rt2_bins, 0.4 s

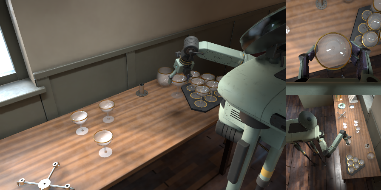R 661 -121 253, 37 -10 -93, -27 -96 0, 89. Base. Camera -139 703 900, 68 -50 -55, -60 -80 -1

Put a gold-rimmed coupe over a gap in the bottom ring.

0 131 53 135 128 128 92 83 128 128 128
